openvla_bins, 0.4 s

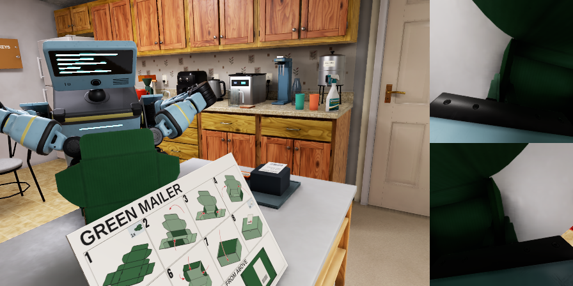R -403 218 941, 21 98 -6, -92 17 -37, 13. L -190 187 1016, 17 98 -10, -93 12 -35, 8. Base. Camera 469, -3 -97 -25

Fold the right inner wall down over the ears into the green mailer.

128 128 128 123 130 139 13 128 128 128 128 128 128 1 128 128 128
